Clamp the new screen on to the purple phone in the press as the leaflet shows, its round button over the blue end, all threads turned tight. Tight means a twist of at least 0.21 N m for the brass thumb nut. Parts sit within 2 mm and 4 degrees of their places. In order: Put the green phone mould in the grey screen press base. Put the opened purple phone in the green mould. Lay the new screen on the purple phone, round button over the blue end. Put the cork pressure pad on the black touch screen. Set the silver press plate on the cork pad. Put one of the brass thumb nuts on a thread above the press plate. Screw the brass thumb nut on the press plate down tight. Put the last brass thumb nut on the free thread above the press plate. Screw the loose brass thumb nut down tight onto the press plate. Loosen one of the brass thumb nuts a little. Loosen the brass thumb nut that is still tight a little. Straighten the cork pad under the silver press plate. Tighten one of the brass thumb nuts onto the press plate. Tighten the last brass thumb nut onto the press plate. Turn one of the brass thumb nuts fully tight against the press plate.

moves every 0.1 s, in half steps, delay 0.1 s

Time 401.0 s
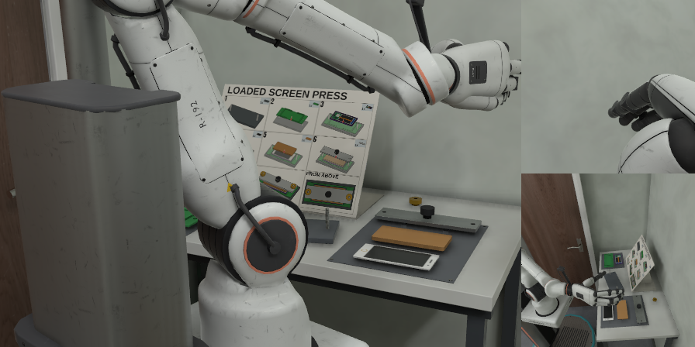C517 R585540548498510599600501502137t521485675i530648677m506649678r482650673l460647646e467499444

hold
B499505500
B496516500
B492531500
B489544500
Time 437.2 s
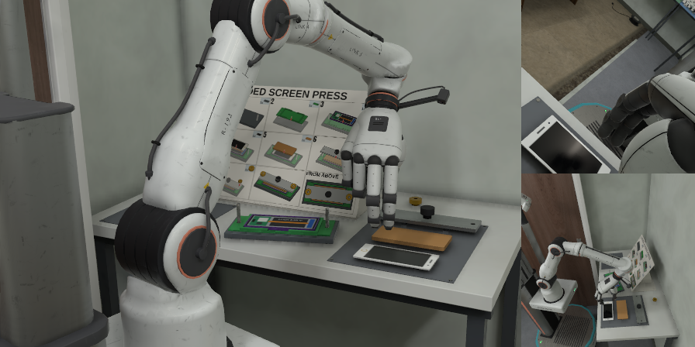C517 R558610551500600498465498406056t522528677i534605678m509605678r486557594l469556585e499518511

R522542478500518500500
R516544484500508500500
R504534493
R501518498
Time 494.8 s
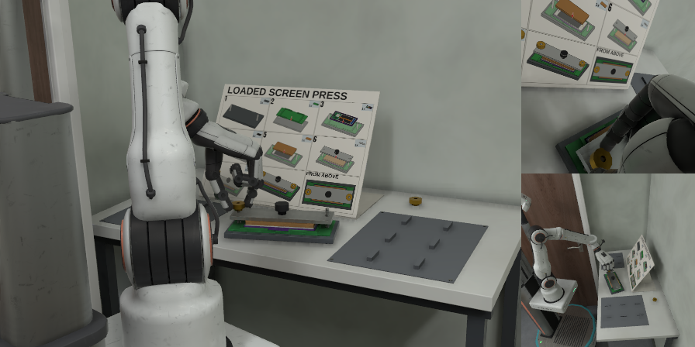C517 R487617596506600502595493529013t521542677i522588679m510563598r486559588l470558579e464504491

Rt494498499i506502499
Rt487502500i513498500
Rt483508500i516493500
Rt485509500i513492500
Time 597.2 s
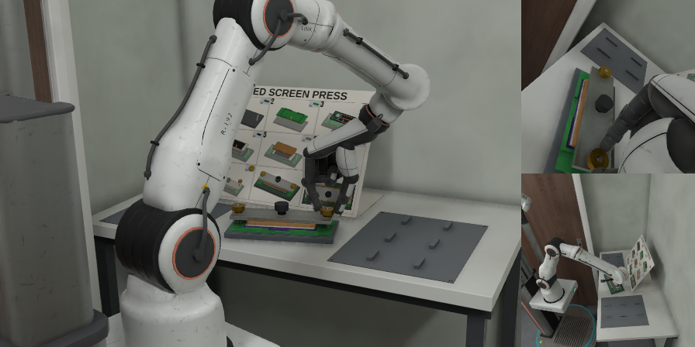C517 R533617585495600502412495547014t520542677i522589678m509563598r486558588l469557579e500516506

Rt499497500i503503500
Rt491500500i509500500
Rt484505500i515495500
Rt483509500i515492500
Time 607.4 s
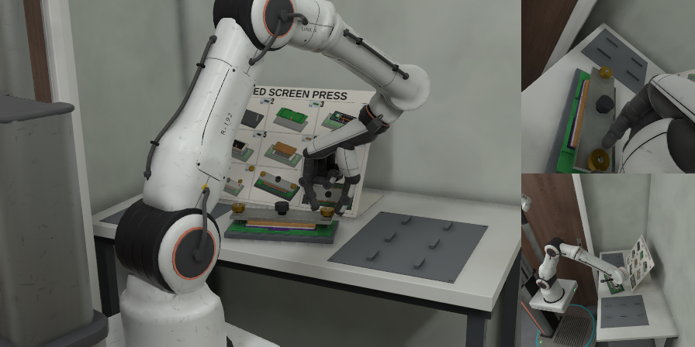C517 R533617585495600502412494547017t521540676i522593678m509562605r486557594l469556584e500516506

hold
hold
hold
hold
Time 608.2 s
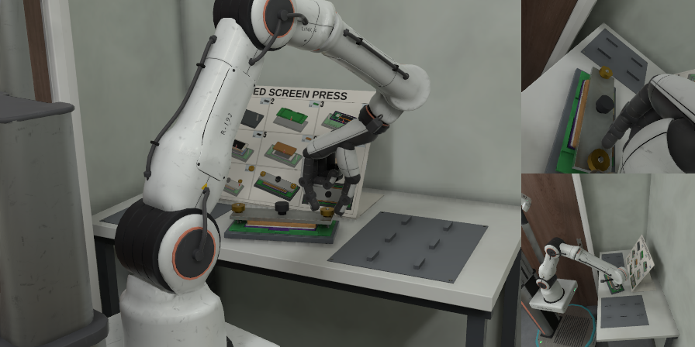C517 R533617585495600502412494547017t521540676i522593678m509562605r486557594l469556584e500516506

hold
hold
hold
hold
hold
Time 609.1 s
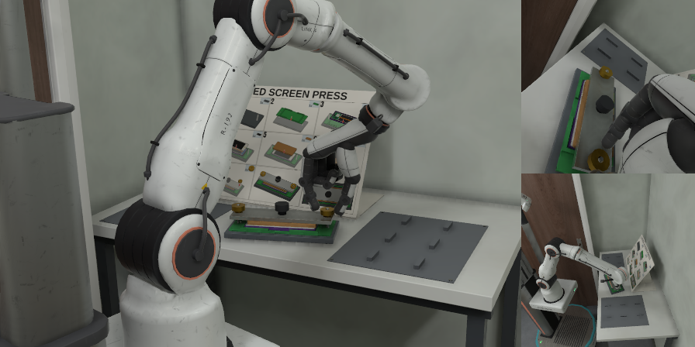C517 R533617585495600502412494547017t521540676i522593678m509562605r486557594l469556584e500516506

hold
hold
hold
hold
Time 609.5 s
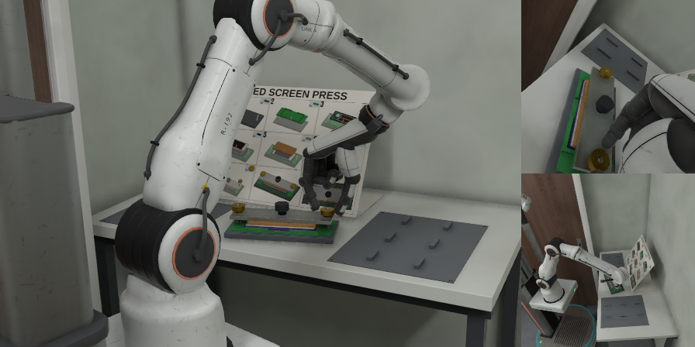C517 R533617585495600502412494547017t521540676i522593678m509562605r486557594l469556584e500516506

hold
hold
hold
hold
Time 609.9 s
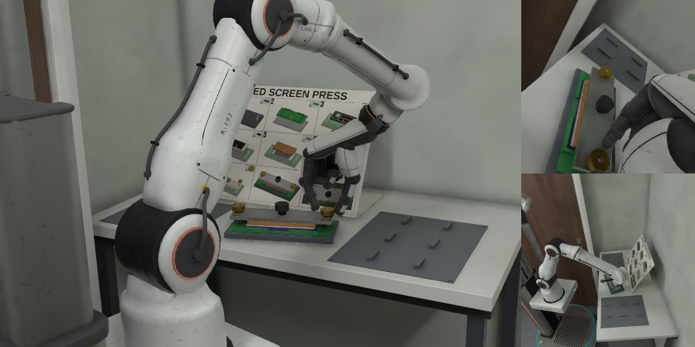C517 R533617585495600502412494547017t521540676i522593678m509562605r486557594l469556584e500516506

hold
hold
hold
hold
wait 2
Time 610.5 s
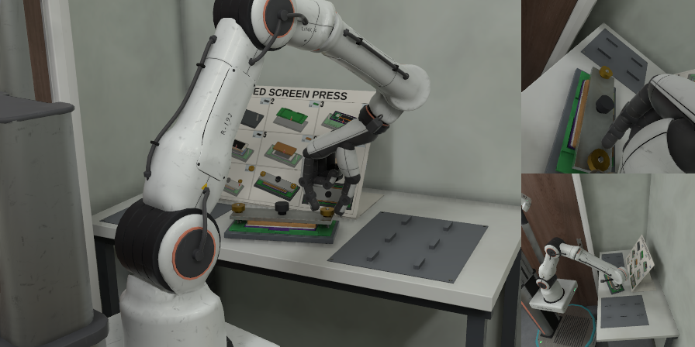C517 R533617585495600502412494547017t521540676i522593678m509562605r486557594l469556584e500516506

hold
hold
hold
hold
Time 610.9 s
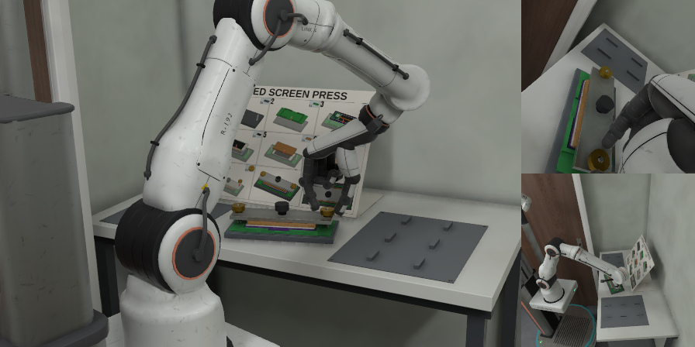C517 R533617585495600502412494547017t521540676i522593678m509562605r486557594l469556584e500516506

hold
hold
hold
hold
hold
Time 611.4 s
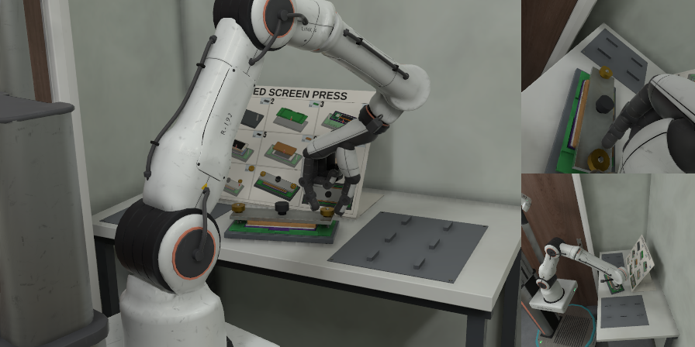C517 R533617585495600502412494547017t521540676i522593678m509562605r486557594l469556584e500516506

hold
hold
hold
hold
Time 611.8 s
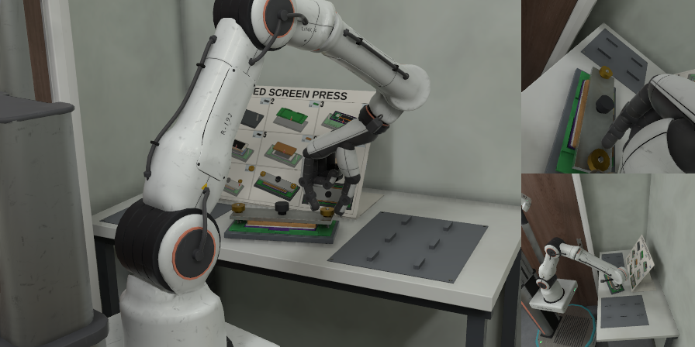C517 R533617585495600502412494547017t521540676i522593678m509562605r486557594l469556584e500516506

hold
hold
hold
hold
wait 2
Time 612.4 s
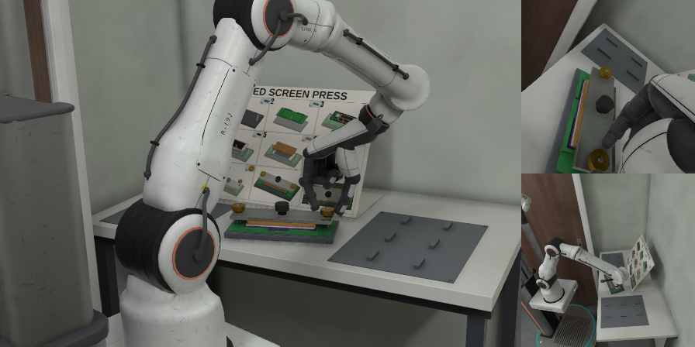C517 R533617585495600502412494547017t521540676i522593678m509562605r486557594l469556584e500516506

hold
hold
hold
hold
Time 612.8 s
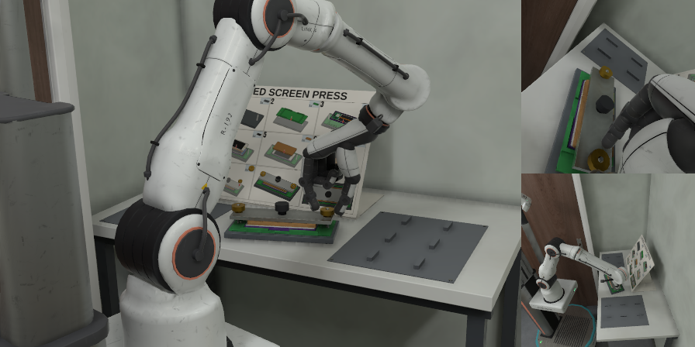C517 R533617585495600502412494547017t521540676i522593678m509562605r486557594l469556584e500516506

hold
hold
hold
hold
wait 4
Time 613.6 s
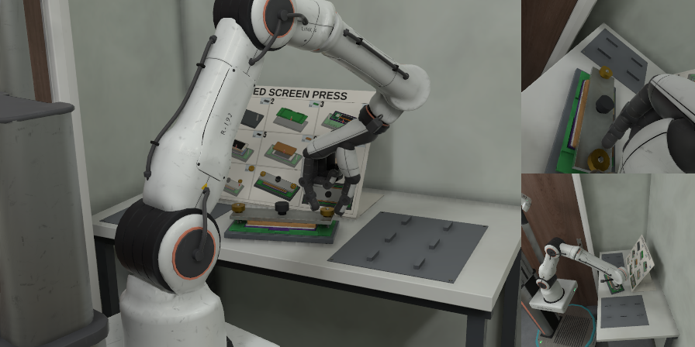C517 R533617585495600502412494547017t521540676i522593678m509562605r486557594l469556584e500516506

hold
hold
hold
hold
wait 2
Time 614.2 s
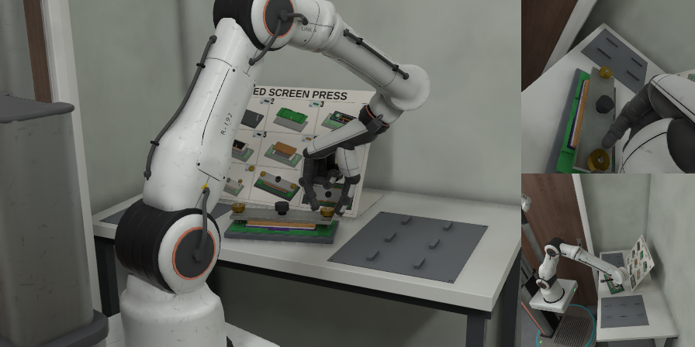C517 R533617585495600502412494547017t521540676i522593678m509562605r486557594l469556584e500516506

hold
hold
hold
hold
hold
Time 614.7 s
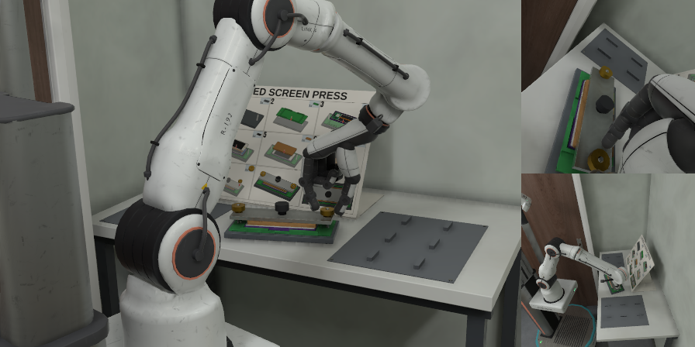C517 R533617585495600502412494547017t521540676i522593678m509562605r486557594l469556584e500516506

hold
hold
hold
hold
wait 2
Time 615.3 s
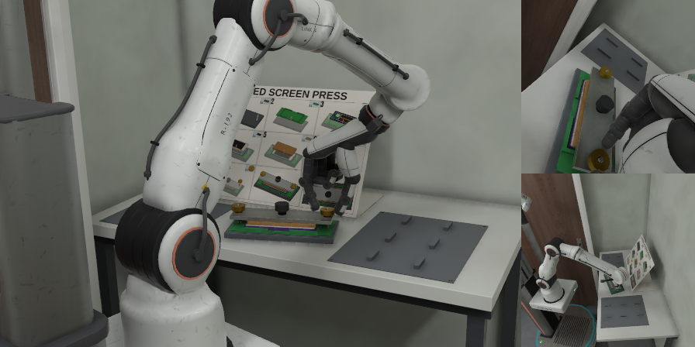C517 R533617585495600502412494547017t521540676i522593678m509562605r486557594l469556584e500516506

hold
hold
hold
hold
hold
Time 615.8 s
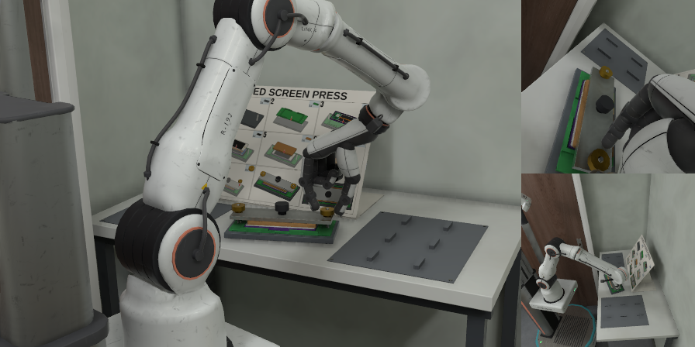C517 R533617585495600502412494547017t521540676i522593678m509562605r486557594l469556584e500516506

hold
hold
hold
hold
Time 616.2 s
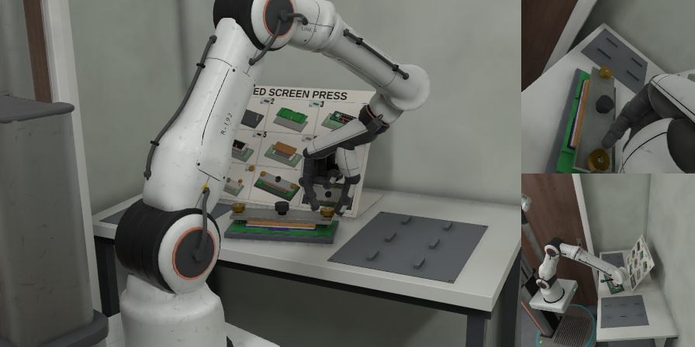C517 R533617585495600502412494547017t521540676i522593678m509562605r486557594l469556584e500516506

hold
hold
hold
hold
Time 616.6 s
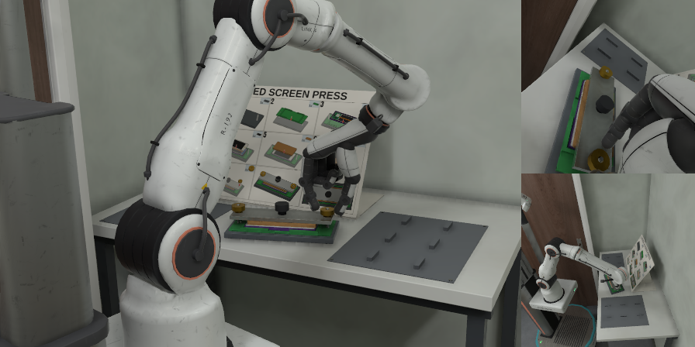C517 R533617585495600502412494547017t521540676i522593678m509562605r486557594l469556584e500516506

hold
hold
hold
hold
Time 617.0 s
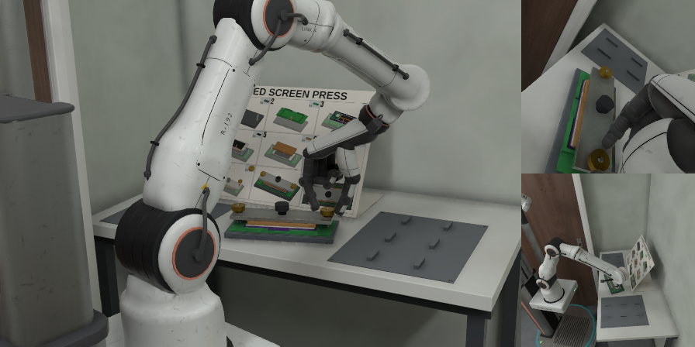C517 R533617585495600502412494547017t521540676i522593678m509562605r486557594l469556584e500516506

hold
hold
hold
hold
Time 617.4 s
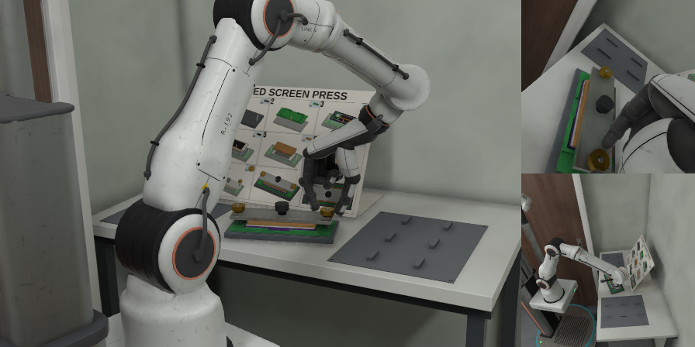C517 R533617585495600502412494547017t521540676i522593678m509562605r486557594l469556584e500516506

hold
hold
hold
hold
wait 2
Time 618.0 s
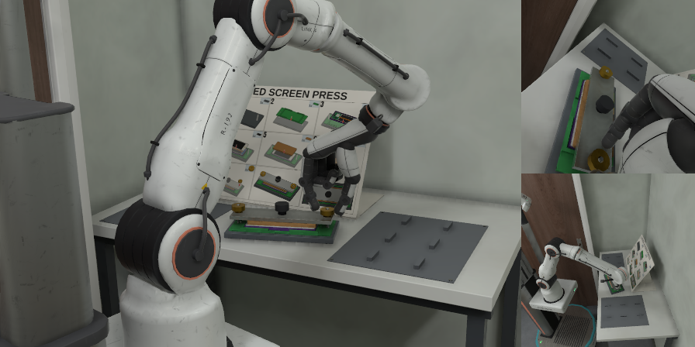C517 R533617585495600502412494547017t521540676i522593678m509562605r486557594l469556584e500516506

hold
hold
hold
hold
hold
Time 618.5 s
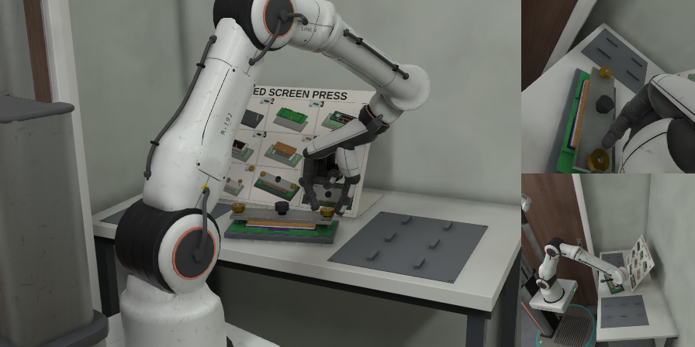C517 R533617585495600502412494547017t521540676i522593678m509562605r486557594l469556584e500516506

hold
Rt500502500i500498500
Rt500504500i500497500
Ri500496500
Rt500499500i500496500
Ri500496500
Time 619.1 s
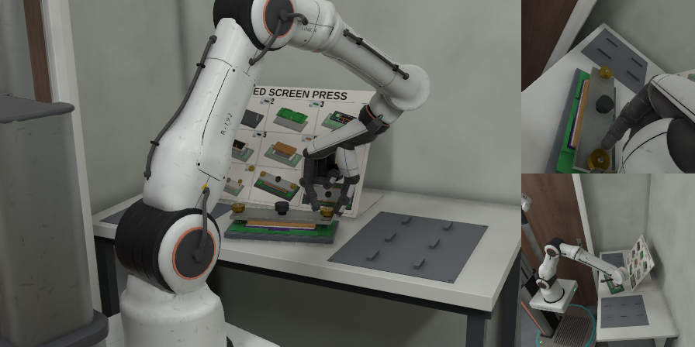C517 R533617585495600502412494547014t521542676i522591678m509562605r486557594l469556584e500516506

Rt500498500i500496500
Ri500496500
Rt500503500i500497499l501500500
Rt501509498i501492497m500500496r500501496l501500497
Rt501514497i502487496r500500496l501501496
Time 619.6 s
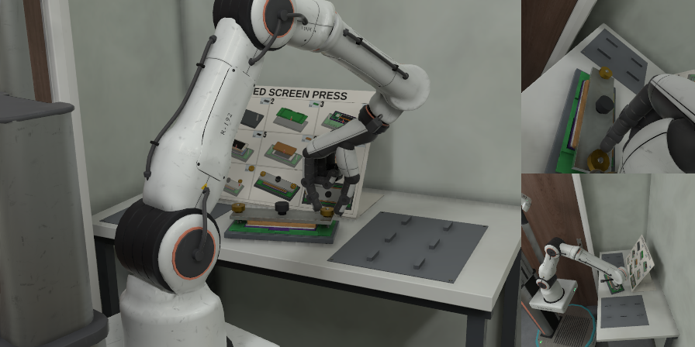C517 R533617585494600502412494547012t521541676i522587678m509562605r486557594l470556584e500516506

Rt501514497i502487496m500500495r500500496
Rt501514497i502487496m500500495r500500496l501501496
Rr500501496
Rm500500496r500501496l501501497
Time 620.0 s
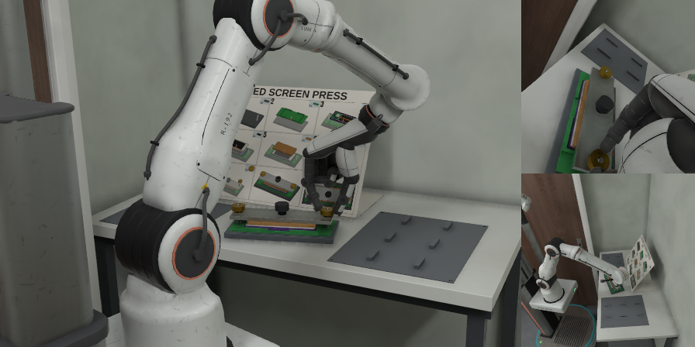C517 R533617585494600502412494547010t521543676i522586678m509562599r486557589l470557580e500516506

Rm500500496r500501496l500501497
hold
Rm500500496r500501496l500501497
Rm500500496l500501497
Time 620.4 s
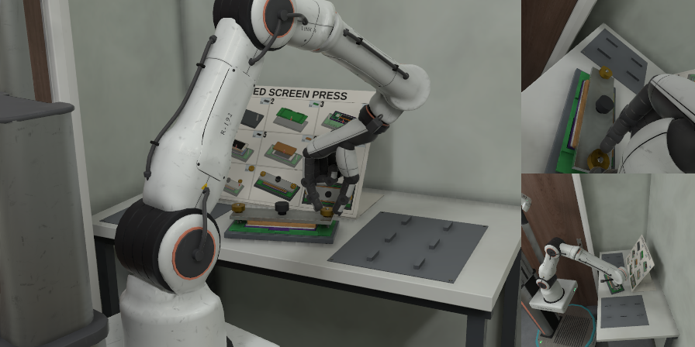C517 R533617585495600502412494547010t521543676i522586678m510562594r486558583l469558575e500516506

hold
Rm500501497r499502498
hold
hold
Rt501509497i502490497
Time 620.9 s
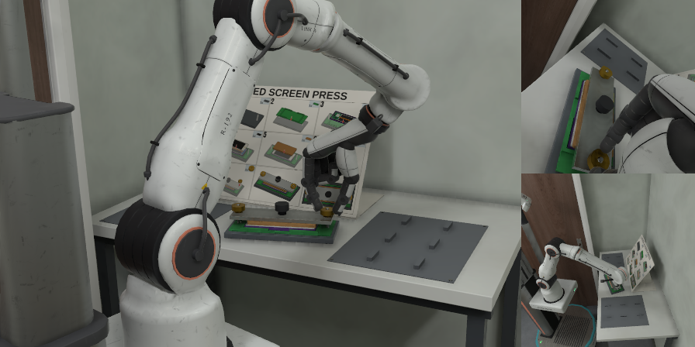C517 R533617585495600502412494547012t521542676i522587678m510563589r485560580l469559572e500516506

Rt500503499i500497499
Rt500499500i500501500m500500501r500499500
Rt500499500i500501500
Rt500498500i500502500
Rt500498500
Rt500497500i499503500
Rt500499500
Ri499503500m500501504r500498503l500499502
Ri500502500m499500506r500498509l501497507
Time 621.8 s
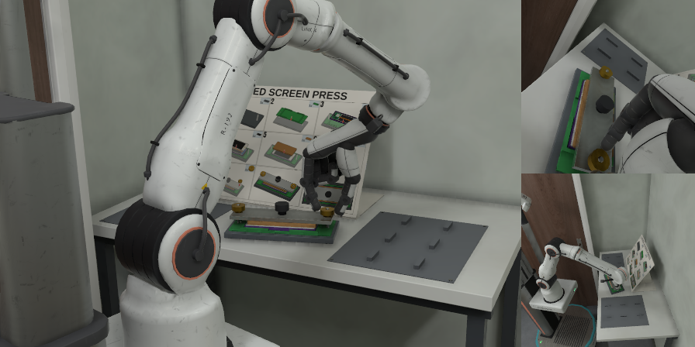C517 R533617585495600502412494547017t521539676i522591678m510563590r486559580l469559572e500516506

Ri500502500m499499505l501498505
Rm499498509r500500505l502497505
Rm500499508r500500503l501498504
Rm500501505r500500503
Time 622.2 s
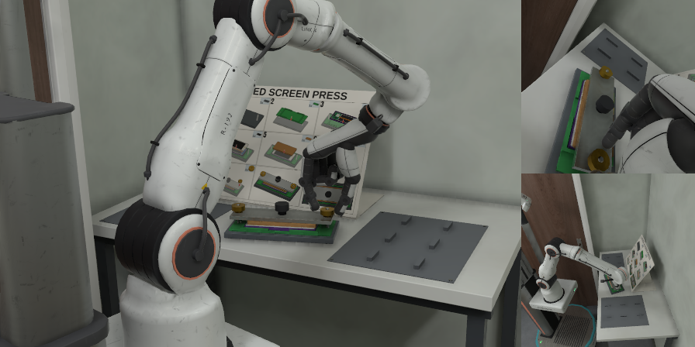C517 R533617585495600502412494547018t521539676i522595678m509561599r486557589l470555580e500516506

Rm500500503r500500503l500500503
R499498497500504500500m500500503r500500503
R499498497500520500500l500501502
R501496498497534501500
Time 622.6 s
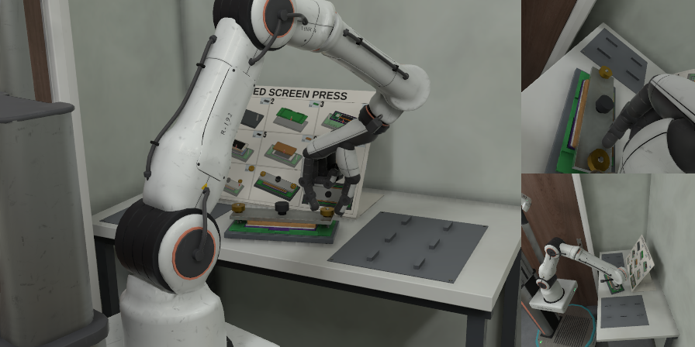C517 R533617585495600501414495550018t521539676i522595678m509561604r486557593l470555583e499515505

R499496497497540501500m500500501
R499498497500542500500
R499498497500542500500
R501498498500540500500
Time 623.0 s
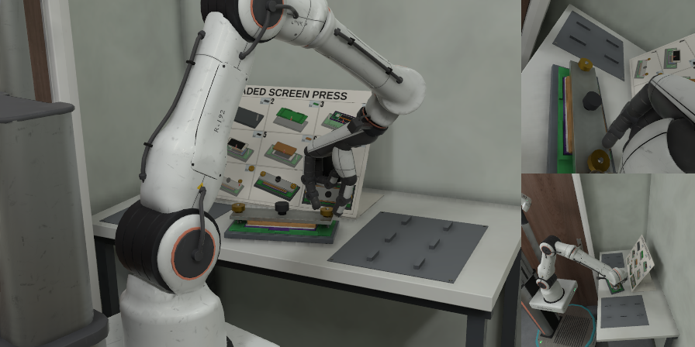C517 R533617585494600501433495574018t521539676i522594678m509561605r486557594l469555584e494511499

R501498498500538500500
R499496496498538499500
R499496496498540499500
R499496497500540500500
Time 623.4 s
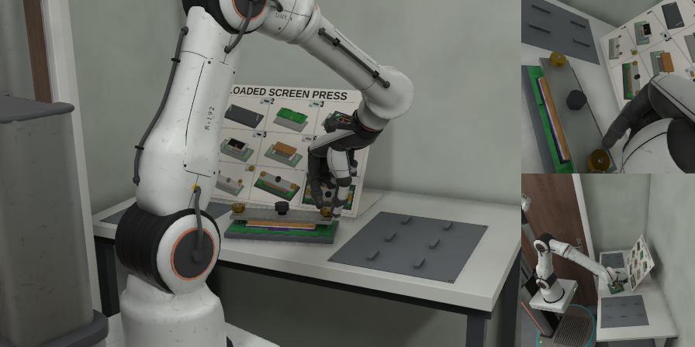C517 R533617585494600501458497591018t521539676i522594678m509561605r486557594l469555584e487507494

R499498497501538498500
R499498497499536497500
R499498497498536499500
R498498499500530500500
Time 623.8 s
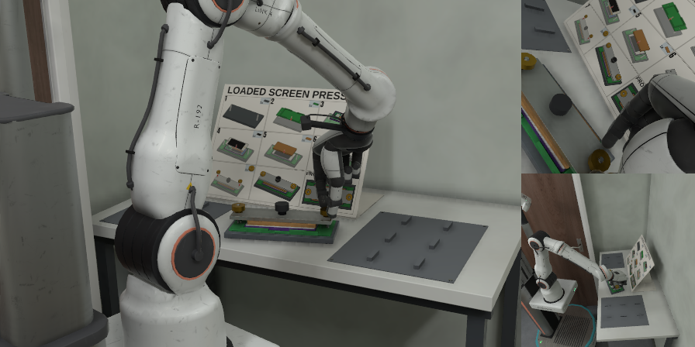C517 R533617584494600501483498598018t521539676i522594678m509561605r486557594l469555584e482505489

R498498499501516498500
hold
hold
R499498497500500500500
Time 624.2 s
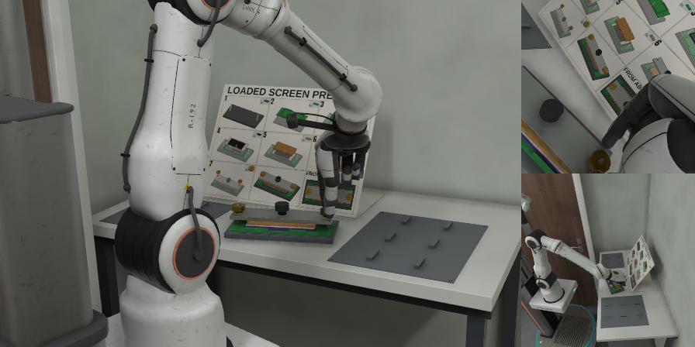C517 R533617585494600502497498600018t521539676i522594678m509561605r486557594l469555584e479505487

hold
hold
hold
Rt500503500i500496500
Rt500504500i500495500
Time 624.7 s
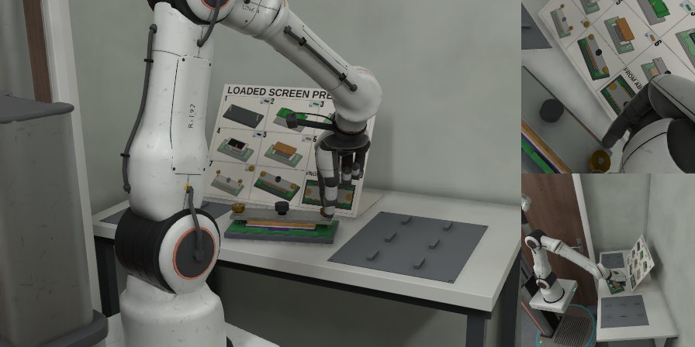C517 R533617585494600502497498600018t521539676i522594678m509561605r486557594l469555584e479504487

Ri500495500
Rt500498500i500495500
Ri500495500
Rt500502500i500498500
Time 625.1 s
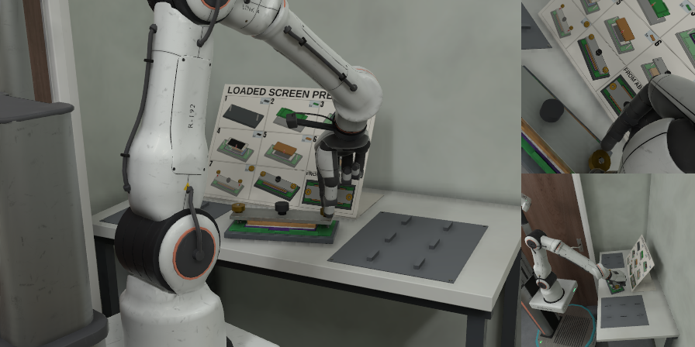C517 R533617585494600502497498600015t521539676i522588679m509561605r486557594l469555584e479504487

Rt501509499i501493498m500500498r500500498l501500499
Rt501514497i502488496m500499495r500500496l501501496
Rt501515496i502486495r500500496
Rt501516496i502485495m500500495r500500496l501501496
Rm500500495r500500496l501501497
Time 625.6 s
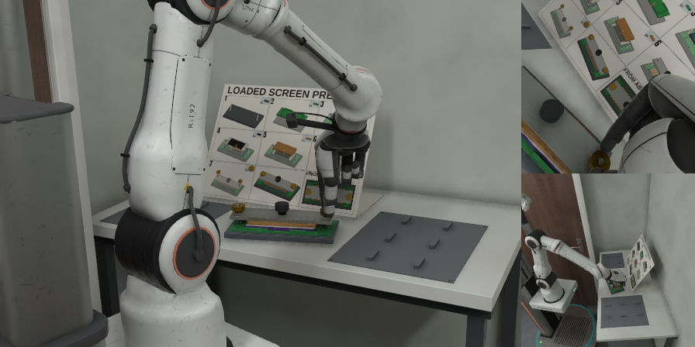C517 R533617585494600502497498600010t521543676i522587678m509561601r486557590l470556581e479504487

Rt501511497i502490497r500501496l501501497
Rt501506499i501494499m500500496r500501496l500501497
Rm500502498r500502498
Rm499501500l500499500
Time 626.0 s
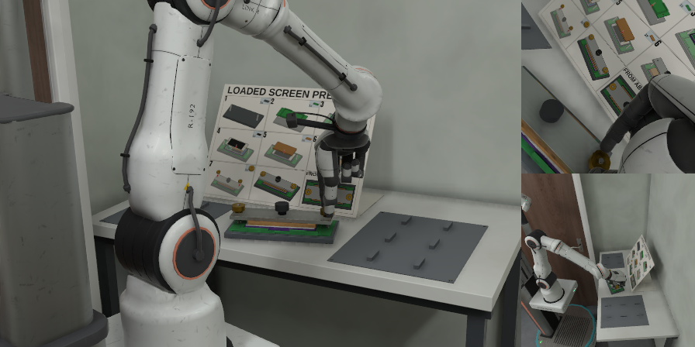C517 R533617585494600502497498600011t521543676i522587678m510561596r486558585l470558577e479504487

hold
Rm500500502r499500501l500499502
Rr499500502
hold
Rm500500501r500500501
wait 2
R500500500500490500500
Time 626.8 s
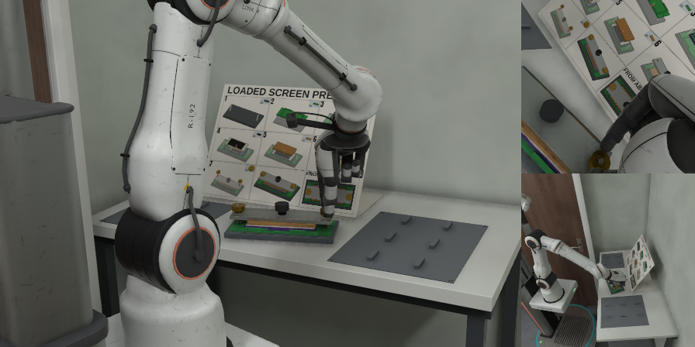C517 R533617585494600502497498600012t521542677i522588678m509562597r486558587l469557578e479504487

R500498500503476499500
R501498498503470499500
R501500498502470501500
R501500498502470501500
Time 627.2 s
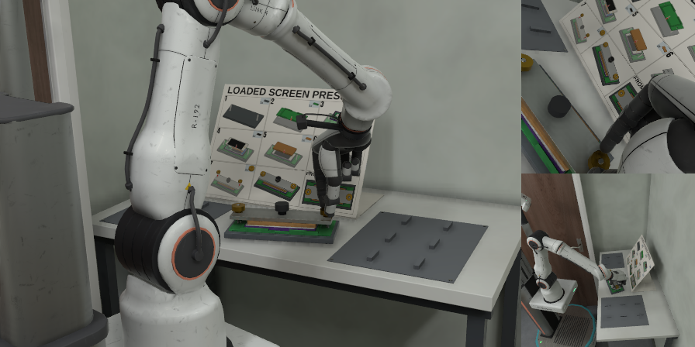C517 R532617585495600502479497598011t523543677i522586678m509562597r486558587l469557578e482505489

R501500498502470501500
R501500498500470500500
R501500498500470500500t498507498
R500500500502470501500
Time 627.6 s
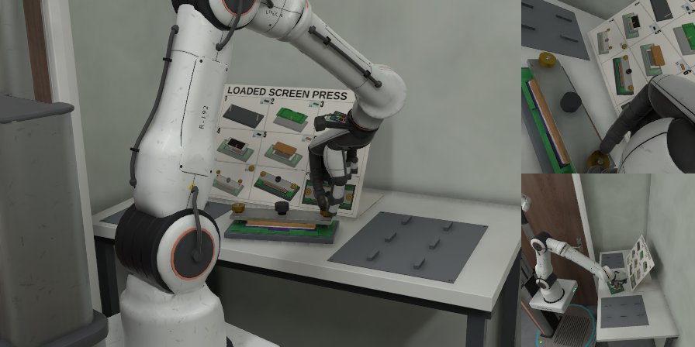C517 R533616584495600502458496591009t523544677i522585678m509562597r486558587l469557578e487507493

R501500498502470501500
R501500498502470501500i500495499
R501500498502468501500
R501500498500468500500
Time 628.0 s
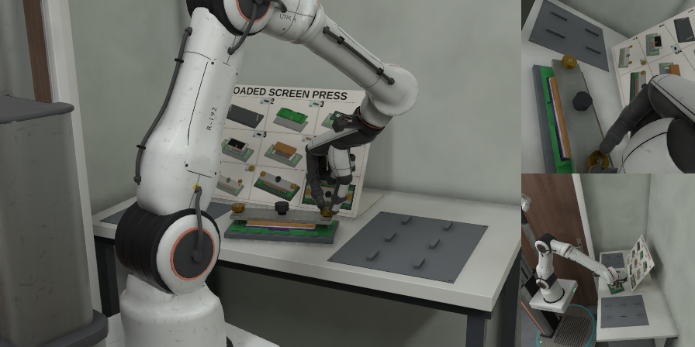C517 R533616584495600502438495579007t522546676i522584678m509562597r486558587l469557578e491509497

R500500500500470500500i501495498
R500500500500470500500
R501500498502470501500t500504499
R501502498502470501500t500505499i500497499r500500499
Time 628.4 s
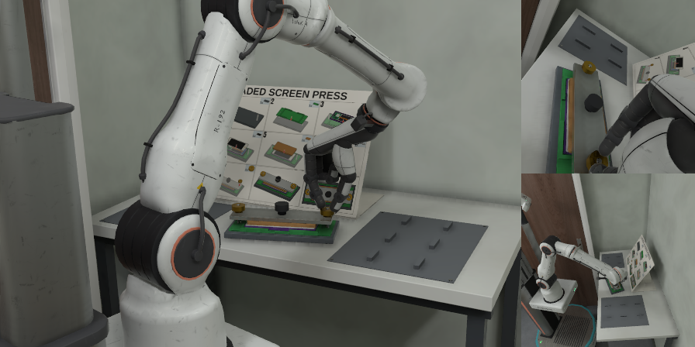C517 R533616584495600502422495562003t522548675i523581676m509562597r486558587l469557578e496512502

R499500497501470498500t500505499i500497499m500500499l501501499
R499500497500480500500t500505499i501495499m500500498r500501498l501501498
R499500497500492500500t500506499i501494499m500501497r500501497
Ri501494498m500501497l500501498
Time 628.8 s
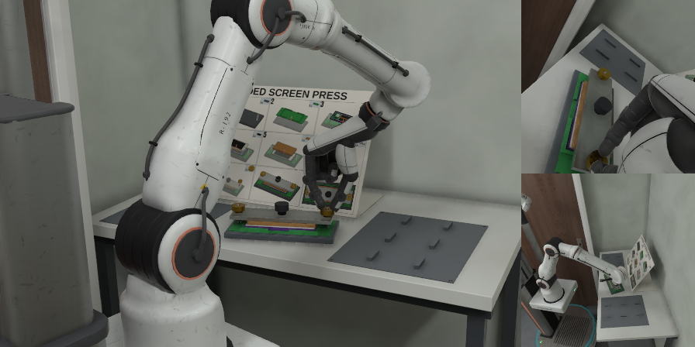C517 R533615584495600502412494548000t523550675i523580677m510562596r486559585l469557577e499515505

Rt500506498i501493497m500501497r500501497l500501498
R499498497500500500500t500505498i501492497
Rt500502499i501496498m500499501r500500501l501499501
Rt499494501i499505500m499497505r500499503l501498505
Rt499487502i498513501m499499505r500498509l500499504
